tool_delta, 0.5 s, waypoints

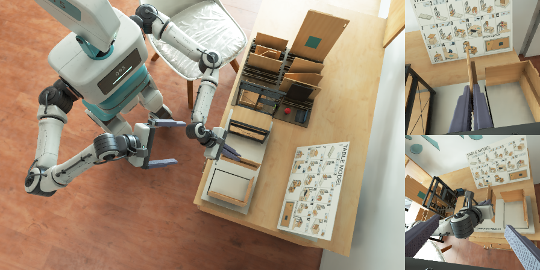R -96 980 293, 71 66 24, -24 55 -80, 128. L 138 1257 311, 67 70 -23, -33 1 -94, 5. Base. Camera 1482, -1 95 31, 100 1 0

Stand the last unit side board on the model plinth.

R500500500500500500500 L467530528499499498495 B500500500
